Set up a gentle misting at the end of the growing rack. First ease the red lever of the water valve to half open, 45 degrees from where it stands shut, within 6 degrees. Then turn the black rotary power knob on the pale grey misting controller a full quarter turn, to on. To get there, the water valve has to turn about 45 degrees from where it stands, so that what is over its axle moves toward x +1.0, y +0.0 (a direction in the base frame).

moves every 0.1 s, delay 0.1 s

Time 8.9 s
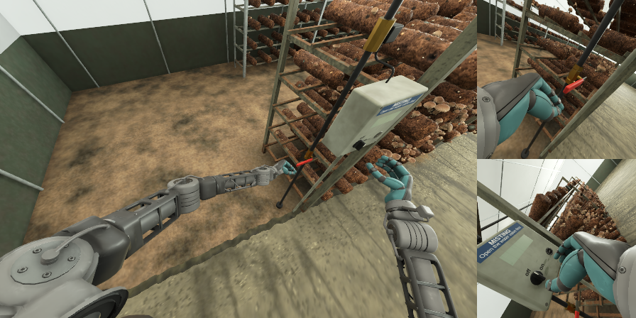C554 R617610327460500592592500540050t515514624i521579625m504579625r488580622e591622187 L577680363583554487485500401000t514455623i520449626m504451624r488449622e459622305

L511485506t501502500i501502499m500499501
L503482502500499502500i501505498m500501500r500504500
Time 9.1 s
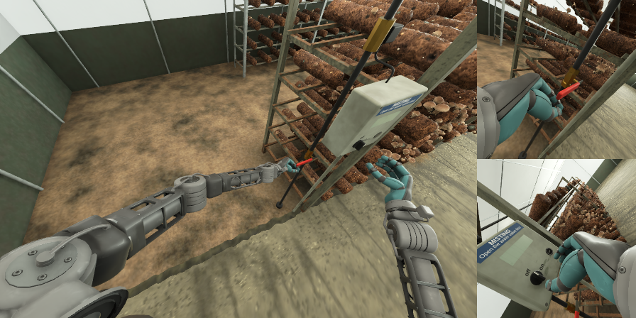C554 R617610327460500592592500540050t515514624i521579625m504579625r488580622e591622187 L579678365583554488485500401000t515457623i522448626m504450624r488449622e462620305

L501478499499500502500i500505499e489484517
L503474499499501502500m500502500e490481518
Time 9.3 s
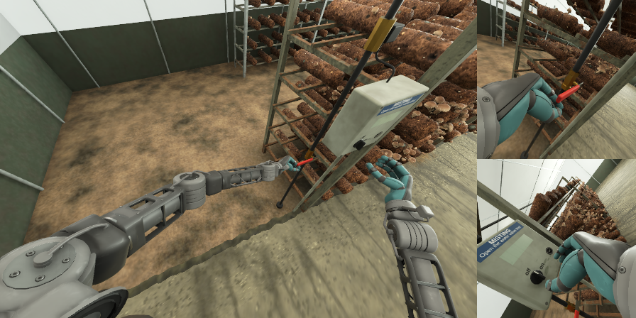C554 R617610327460500592592500540050t515514624i521579625m504579625r488580622e591622187 L579674365582556488486499401000t515458623i522447626m504451625r488452622e460617309

L505474499499501502500i499504499m500499500r500497500e493481516
L506475498499501502500t499499500i499505498m500499500e496481514
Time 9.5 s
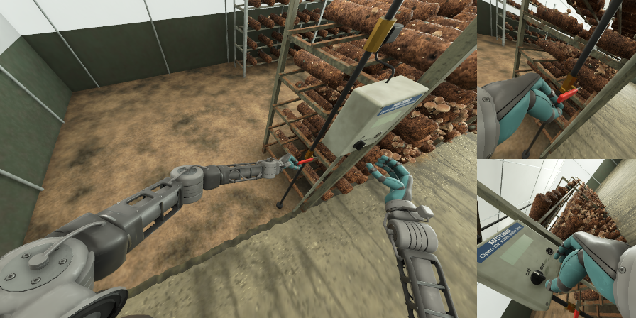C554 R617610327460500592592500540050t515514624i521579625m504579625r488580622e591622187 L579670365581557487486497401000t515458623i522446627m504451625r488452622e459613312

L507476499500500502500m500499500e499481512
L509476499500501502500t499498500r500499500e502482510
